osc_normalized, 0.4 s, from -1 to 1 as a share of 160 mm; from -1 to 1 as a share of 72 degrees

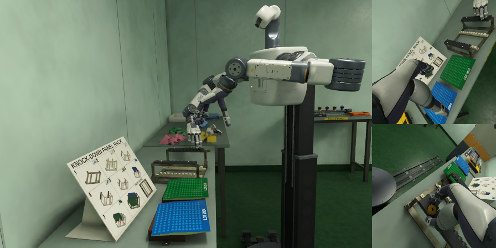R 389 -244 951, -1 0 -100, 7 100 0, 33, tips 15 23 124, 24 71 125, 7 70 125, -10 40 66, -22 39 60. L 477 294 1174, 0 0 -100, -64 77 0, 96, tips 15 12 123, 21 -106 124, 4 -106 125, -13 -107 122, -28 -104 102. Base. Camera 816 1234 1336, -24 -96 -16, -97 25 -5

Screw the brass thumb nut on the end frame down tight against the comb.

[0.000, 0.007, 0.000, 0.000, 0.000, 0.002, 0.68, 0.004, 0.056, 0.000, -0.003, -0.064, 0.001, 0.000, -0.041, 0.000, 0.000, 0.000, 0.000, 0.000, 0.000, 0.000, 0.000, 0.000, 0.000, 0.000, 0.000, 0.000, -1.00, 0.000, 0.000, 0.000, 0.000, 0.000, 0.000, 0.000, 0.000, 0.000, 0.000, 0.000, 0.000, 0.000, 0.000, 0.000, 0.000, 0.000, 0.000]
